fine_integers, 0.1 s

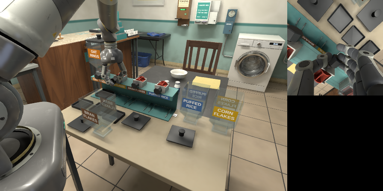R 404 501 162, 0 -1 -100, -97 23 0, 15, tips 0 -21 175, 30 12 176, 0 18 178, -30 20 178. Base. Camera 224 -300 512, 35 80 -48, 91 -40 0
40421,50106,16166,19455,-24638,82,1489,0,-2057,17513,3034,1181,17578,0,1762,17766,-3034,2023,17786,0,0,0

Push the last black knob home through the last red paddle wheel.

40868,50533,16145,19497,-24624,79,0,0,-1069,17119,3034,1241,17594,0,1225,17599,-3034,963,17435,4,0,1
